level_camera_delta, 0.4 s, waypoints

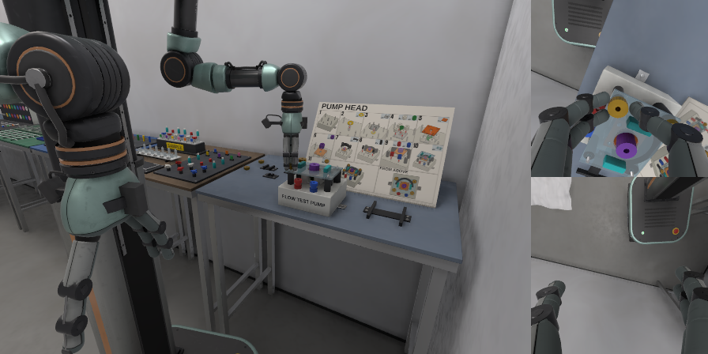R -172 237 270, 0 100 0, 23 0 97, 126, tips 0 -75 146, 12 74 147, -12 74 147. L 71 251 776, 0 100 0, 14 0 99, 23, tips 0 21 145, 12 -19 146, -12 -19 146. Base. Camera 374, -1 35 94, 100 2 0

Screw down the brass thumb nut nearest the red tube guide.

R500500500 L498500499500396500501t500499500i500500500m500500500
